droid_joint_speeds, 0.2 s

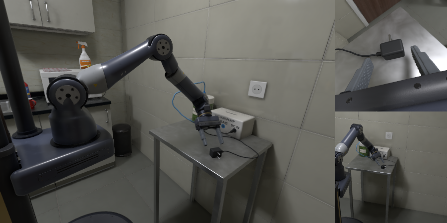R joints 21 69 61 -49 71 -53, 504 -339 52, -40 -62 -68, -85 53 1, 71. Torso joints 529. Base. Camera -113 -610 402, 71 63 -31, 67 -74 3

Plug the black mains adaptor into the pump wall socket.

[-0.12, 0.19, -0.16, -0.27, 0.31, 0.19, 0.36, 0.000, 0.000, 0.000, 0.00]
